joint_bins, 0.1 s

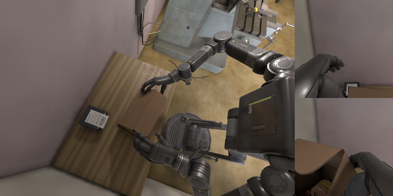R joints 56 45 -77 108 8 -21 99, 509 -24 171, 20 72 -66, 90 13 42, 96, tips 15 -17 120, 21 100 126, 4 106 125, -12 107 122, -28 105 102. L joints 17 39 -8 137 21 -62 63, 477 202 314, 61 -47 -63, -79 -30 -54, 90, tips 15 6 124, 21 -100 125, 4 -99 125, -12 -99 122, -28 -99 105. Torso joints 336. Base. Camera 520 256 869, 1 -34 -94, -95 -30 10

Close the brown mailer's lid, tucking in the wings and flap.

128 128 128 128 128 128 128 255 128 128 128 127 127 128 128 128 128 128 128 128 128 128 128 127 120 119 125 114 143 121 241 128 128 128 128 128 128 128 128 128 128 128 128 128 128 128 128 128 128 128
